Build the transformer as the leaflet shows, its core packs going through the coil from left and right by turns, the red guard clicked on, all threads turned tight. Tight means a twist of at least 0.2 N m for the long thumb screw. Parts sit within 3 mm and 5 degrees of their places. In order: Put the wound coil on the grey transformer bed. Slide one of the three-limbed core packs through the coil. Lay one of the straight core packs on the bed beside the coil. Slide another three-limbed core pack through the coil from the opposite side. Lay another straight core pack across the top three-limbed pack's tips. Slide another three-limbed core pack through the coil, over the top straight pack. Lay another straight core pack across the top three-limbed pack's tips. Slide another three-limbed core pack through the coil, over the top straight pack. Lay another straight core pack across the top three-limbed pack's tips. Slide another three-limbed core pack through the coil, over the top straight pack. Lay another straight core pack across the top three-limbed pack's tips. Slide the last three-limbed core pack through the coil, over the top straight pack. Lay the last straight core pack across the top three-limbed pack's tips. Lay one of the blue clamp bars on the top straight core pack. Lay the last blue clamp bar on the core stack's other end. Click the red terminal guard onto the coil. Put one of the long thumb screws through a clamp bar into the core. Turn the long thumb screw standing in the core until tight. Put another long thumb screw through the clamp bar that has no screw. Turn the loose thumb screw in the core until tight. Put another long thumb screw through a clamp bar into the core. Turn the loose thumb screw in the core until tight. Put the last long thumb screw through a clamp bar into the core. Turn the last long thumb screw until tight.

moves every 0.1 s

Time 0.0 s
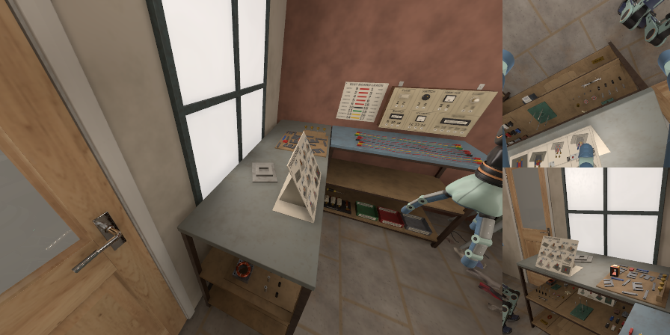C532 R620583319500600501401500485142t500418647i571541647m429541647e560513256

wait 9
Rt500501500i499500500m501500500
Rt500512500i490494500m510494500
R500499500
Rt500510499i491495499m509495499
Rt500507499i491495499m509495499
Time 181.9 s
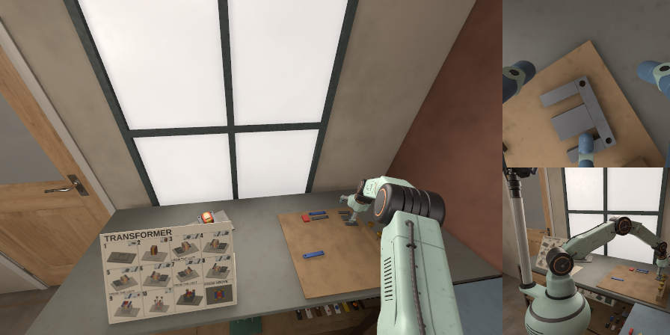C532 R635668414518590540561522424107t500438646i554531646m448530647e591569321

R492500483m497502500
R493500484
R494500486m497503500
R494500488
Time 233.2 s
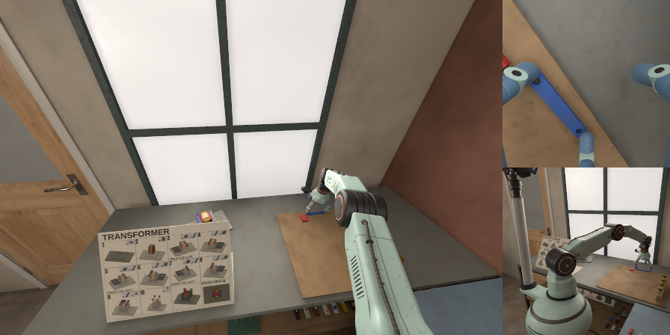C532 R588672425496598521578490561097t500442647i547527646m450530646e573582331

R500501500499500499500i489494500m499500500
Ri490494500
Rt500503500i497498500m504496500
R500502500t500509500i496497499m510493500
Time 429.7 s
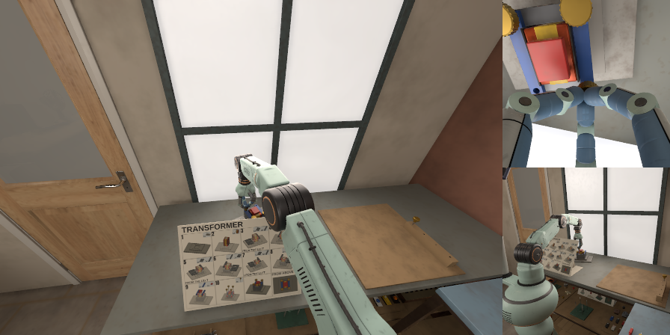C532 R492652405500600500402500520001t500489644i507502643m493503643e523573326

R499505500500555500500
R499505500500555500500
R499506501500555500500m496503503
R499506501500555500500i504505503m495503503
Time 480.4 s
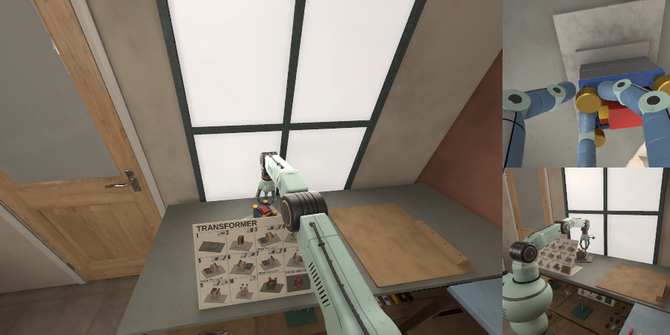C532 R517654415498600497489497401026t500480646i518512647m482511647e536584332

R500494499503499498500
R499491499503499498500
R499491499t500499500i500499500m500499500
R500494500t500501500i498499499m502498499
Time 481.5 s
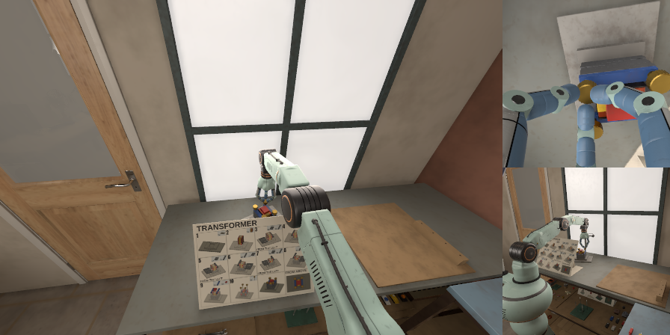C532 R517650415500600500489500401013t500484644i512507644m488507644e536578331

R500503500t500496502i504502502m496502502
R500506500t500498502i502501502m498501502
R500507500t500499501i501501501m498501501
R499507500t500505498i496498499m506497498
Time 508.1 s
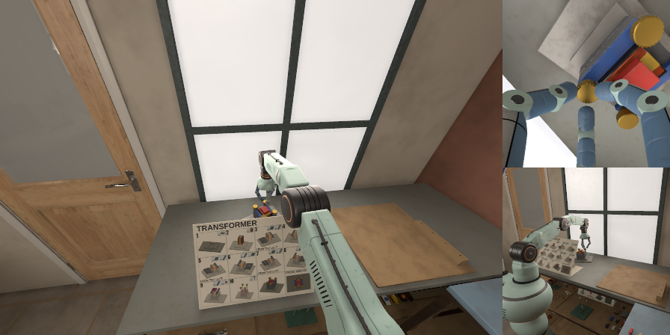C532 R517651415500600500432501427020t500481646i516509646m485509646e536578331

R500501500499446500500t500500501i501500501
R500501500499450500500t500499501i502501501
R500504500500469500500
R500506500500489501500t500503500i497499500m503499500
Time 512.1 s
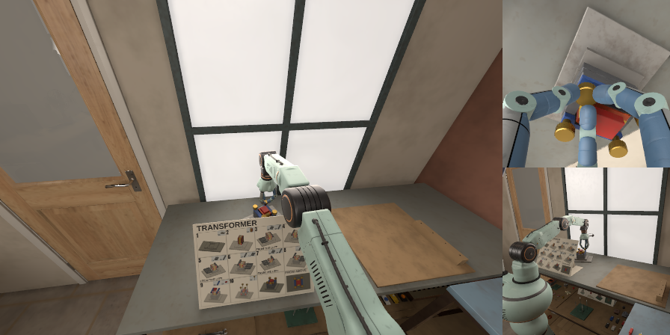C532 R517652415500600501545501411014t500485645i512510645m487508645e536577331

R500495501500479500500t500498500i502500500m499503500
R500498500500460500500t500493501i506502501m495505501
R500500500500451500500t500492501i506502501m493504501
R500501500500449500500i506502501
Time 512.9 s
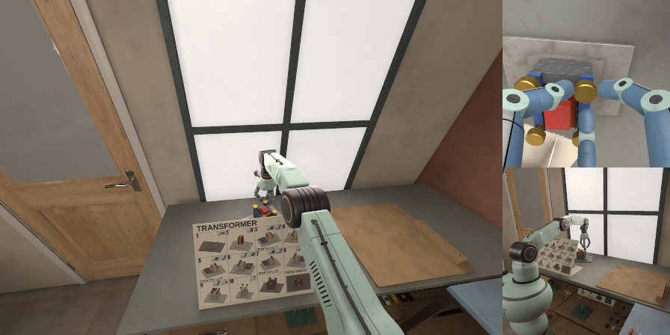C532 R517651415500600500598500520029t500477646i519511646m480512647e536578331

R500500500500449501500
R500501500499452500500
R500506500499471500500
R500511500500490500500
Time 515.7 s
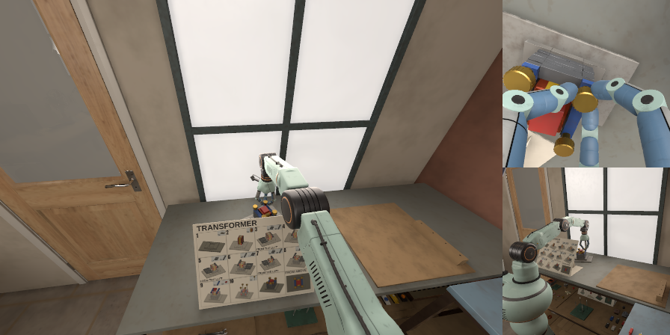C532 R517655415499600499594501534018t500482646i515505645m488512645e536580331

R499499501500513500500m528475473
R499499501500508500500i464487472m528474473
R499499501501507500500
R499499501501507500500
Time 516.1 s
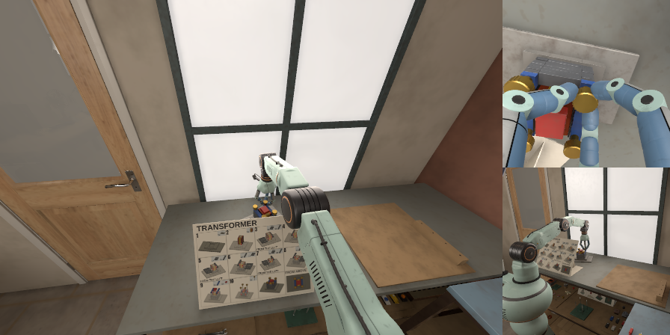C532 R517655415499600500598501521017t500482645i515505645m488512645e536579331

R499499501500507500500
R499499501500507500500t501527483i463488472m527472473
R499499501500507500500
R499499501500506500500
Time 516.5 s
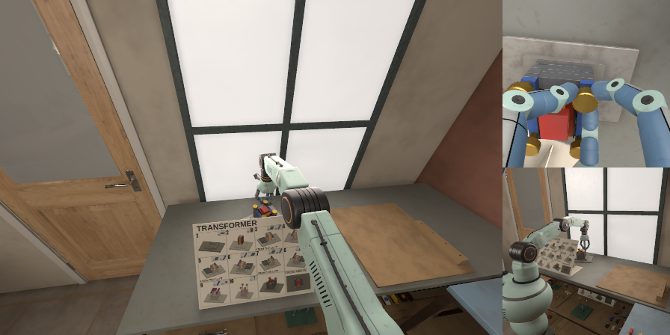C532 R517655415499600500599501511017t500483645i515506645m488512645e536579331

R499499501500506500500t501527484i463489472m527471473
R499499501501507500500
R499499501501507500500
R499499501500506500500t501527483i462490471m527470472
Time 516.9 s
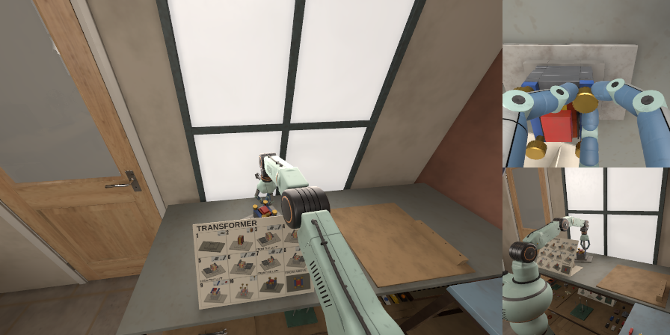C532 R517655415500600500600500502017t500483645i515506645m488512645e536579331

R499499501500504500500
hold
hold
R500500500500500500500t501527484i462490472m526469472
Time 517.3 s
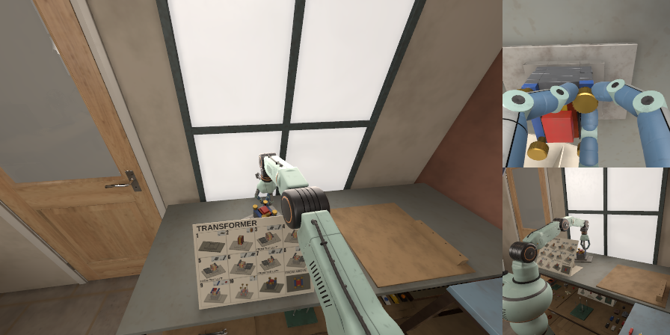C532 R517655415500600500600500500017t500483645i514506645m487511645e536579331

Rt501527484
Rt501527484i462491472
Rt501527484
Rt501517491i475491485m520480484
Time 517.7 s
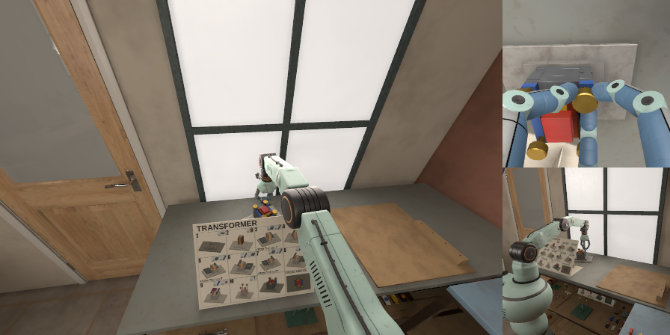C532 R518655415500600500600500501018t500482645i514506645m487511646e536579331

Rt500503499i495499498m504496498
Rt500498500i501501500m499501500
Rt500497500i502502500m497501500
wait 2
Rt500501500
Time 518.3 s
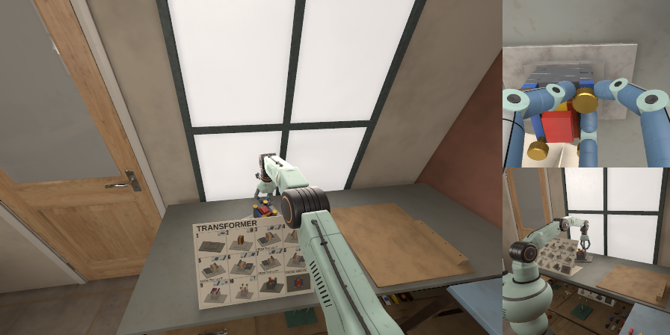C532 R517655415500600500600500500024t500479646i517508646m484513646e536579331

R500499500
R500499500500495500500
R500499500500480500500
R500499500500468500500
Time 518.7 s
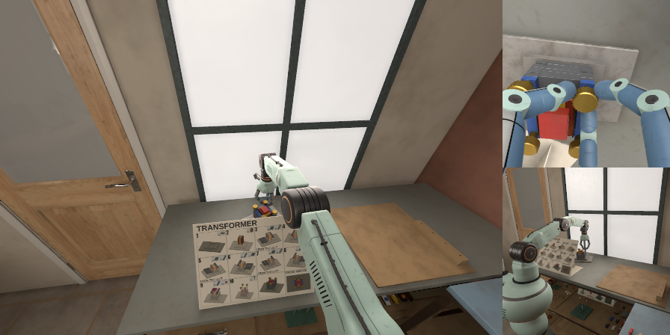C532 R517655415500600500598500520024t500480646i517508646m484512646e536579331

R500500500500464500500
R500500500500463500500
R500500500500463500500
R500499500499469500500
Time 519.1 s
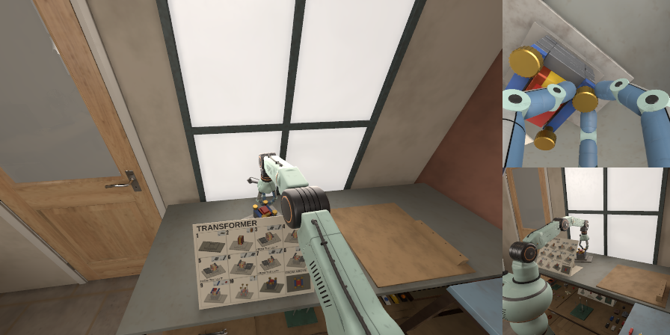C532 R517655415500600500576500565024t500480646i517509646m484512646e536578331

R500497500499483500500t500501499
hold
R500501500
R500503500
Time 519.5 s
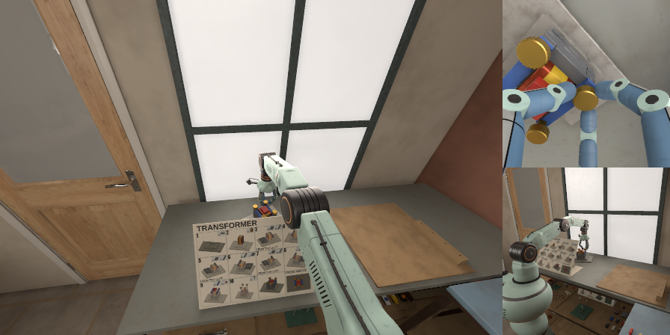C532 R517655415500600499566500575024t500480645i517509646m484512646e536579331

hold
Rt500497502i497499501m502496501
hold
Rt500497501i499501500
Rt500508497i489495495m509493495
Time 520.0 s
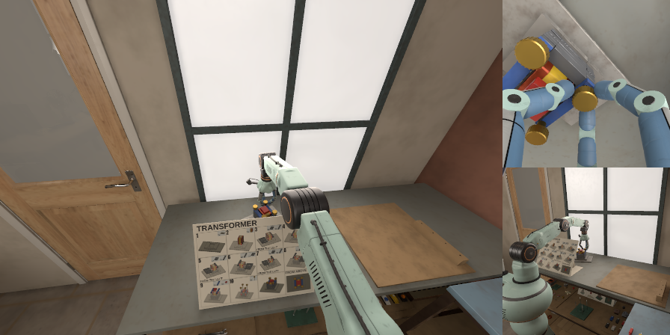C532 R517655415500600500566500575024t500478647i516508647m484510647e536580331

Rt500520490i476487484m523486484
Rt500528483i466481472m533480471
Rt500527484i466481472m533480472
Rt500526485
Rt500525485i467482473
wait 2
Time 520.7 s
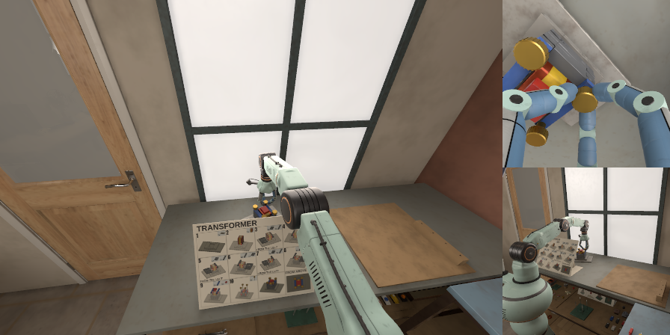C532 R517655415500600499566500575018t500482645i514507645m486509645e536580331

R500499500500505500500
R500499500500511500500
R500499500501513500500
R499499500501512500500
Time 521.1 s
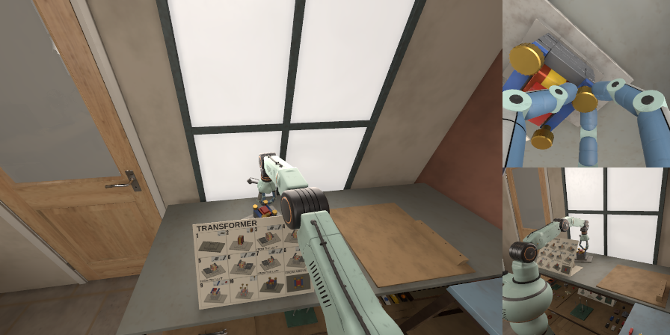C532 R518655415500600500575500566018t500482645i515506645m488511645e536579331

R499499500500511500500i465485473m530478474
R499499501500510500500
R499499501500507500500
R499499501500505500500i463487472m527476474
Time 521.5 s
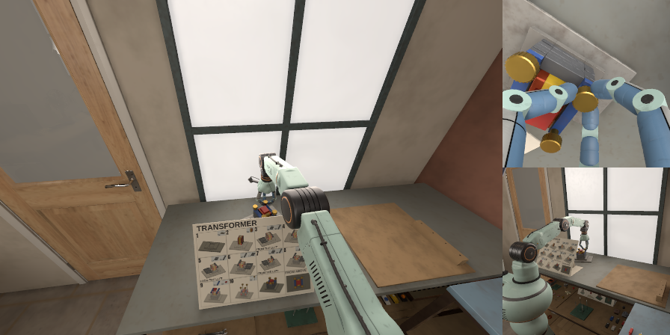C532 R518655415500600500583500555018t500482645i516504645m489512645e536579331

R499499501500504500500
R499499501500504500500
R499499501500504500500i463488472m527475474
R500500500500500500500
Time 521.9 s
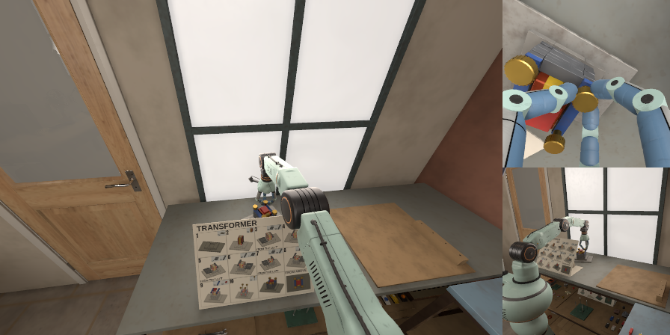C532 R518655415500600499586500551018t500482645i516504645m489512645e536580331

Ri462489472m526474474
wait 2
Ri462490472m526473474
Rt501524486i463489473m526474475
Rt500512494i481493490m514488491
Rt500499500i500500501m500500501
Rt500498500i502501500m498501500
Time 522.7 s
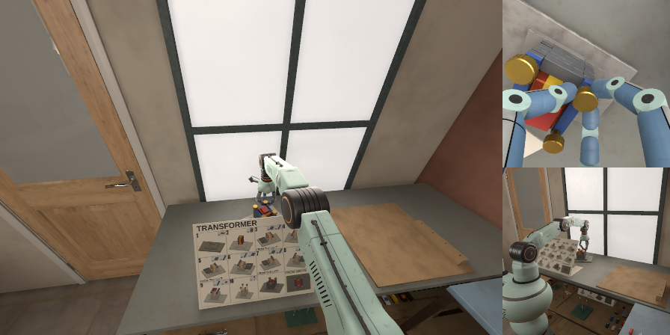C532 R518655415500600500585500552020t500481645i517504646m489512646e536579331

Rt500498500
hold
hold
R500499500
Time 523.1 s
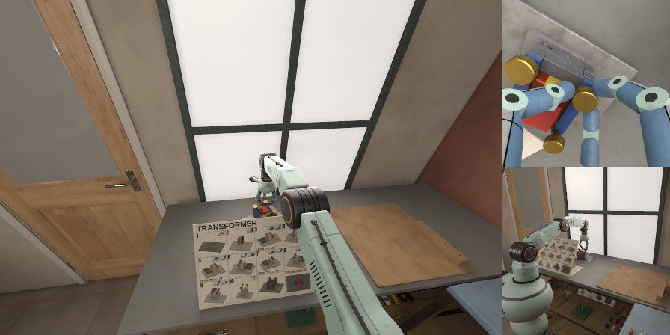C532 R518655415500600499585500552024t500479645i519505646m487514645e536579331

R500497500i499501500
R500493500
R500489500
R500486500
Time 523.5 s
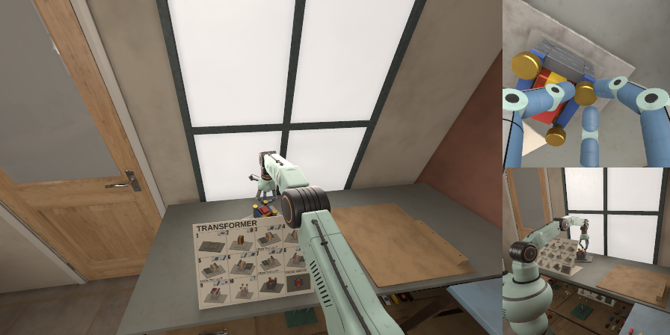C532 R518652415500600500585500552023t500479645i518506646m487513645e536578331

R500484500t500502500i501502500m497500500
R500488500t500500501i502503501m495500501
Rt500499501i502504501m495499501
Rt500498501m496499501
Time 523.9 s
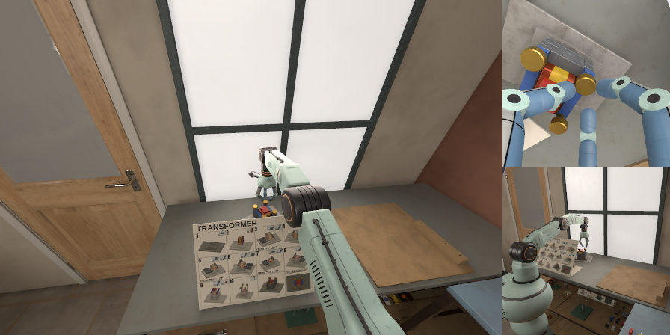C532 R518648415500600500585500552027t500479646i520509646m482512646e536577330

hold
Rt500498500i501502500m497500500
R500497500t500486500i511508500m488506500
R500492500t500484500i513508500m486507500
R500488498m489506500
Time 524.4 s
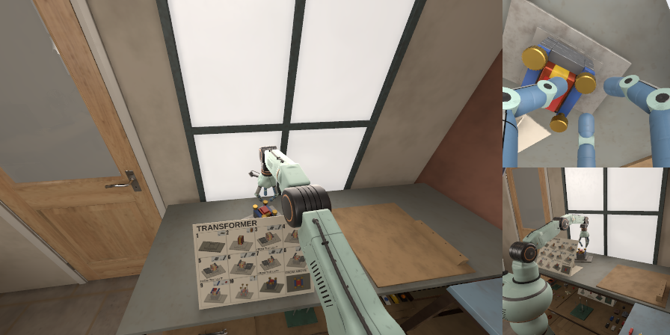C532 R518646415500600499585500552048t500467646i527516647m473516646e536577330

R500485496
R501482494
R501482490i501501500
R501482488
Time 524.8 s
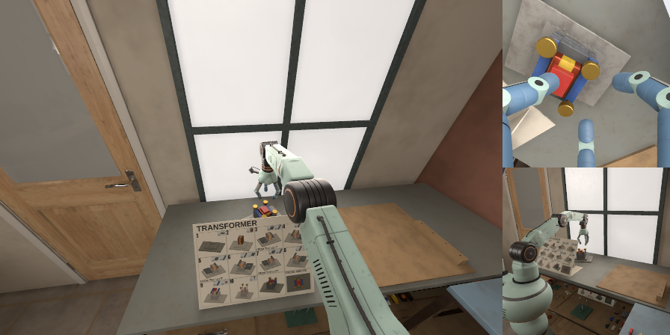C532 R518640413500600500585500552059t500462646i533518647m467519646e536569328

R501483487
R502485488
R502488489
R501491491
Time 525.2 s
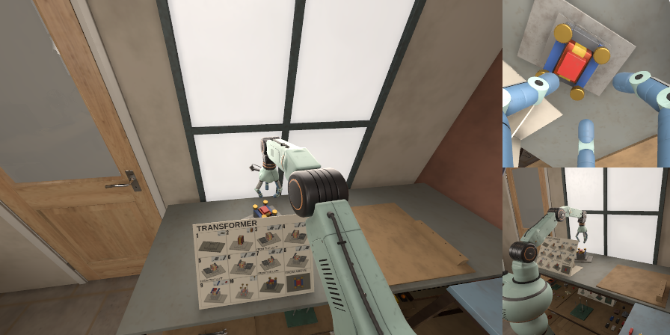C532 R519632407500600500585500552060t500462646i533519647m467519646e537558323

R501493494
R500495496
hold
R500500500
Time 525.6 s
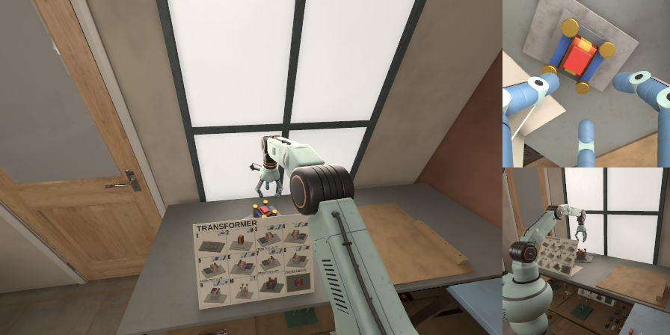C532 R519630405500600500585500552060t500462646i533519647m467519646e538555321

hold
hold
hold
hold
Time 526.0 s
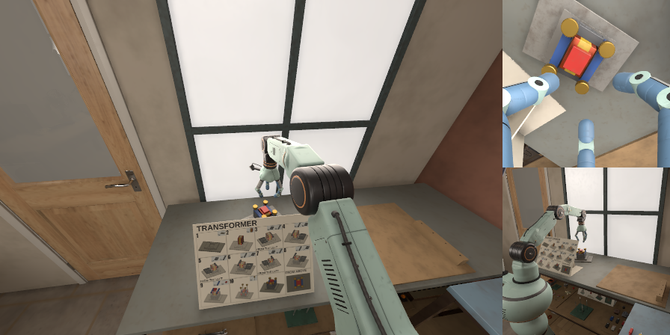C532 R519630405500600499585500552060t500462646i533519647m467519646e538555321

hold
hold
hold
hold
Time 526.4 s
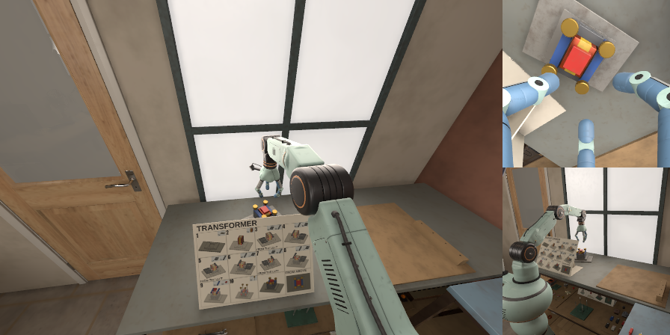C532 R519630405500600499585500552060t500462646i533519647m467519646e538555321

done
